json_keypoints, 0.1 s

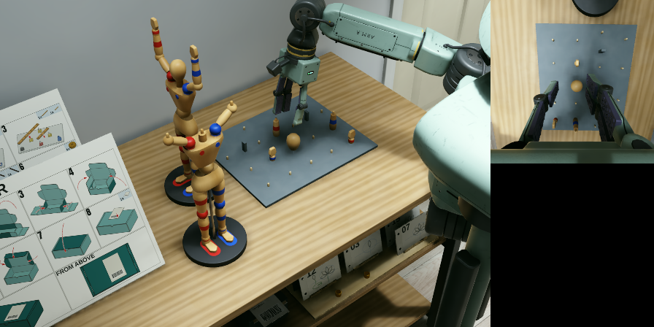R 753 -44 143, -1 20 -98, 100 1 0, 48. Base. Camera -206 700 1058, 63 -40 -66, -57 -82 -5
{"arm": {"points": [753.5, -68.8, 260.1, 718.9, -44.9, 142.7, 787.0, -43.9, 142.5]}, "base": [0.0, 0.0, 0.000]}

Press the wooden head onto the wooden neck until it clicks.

{"arm": {"points": [763.8, -83.9, 224.9, 729.7, -59.8, 107.4, 797.8, -59.2, 107.4]}}
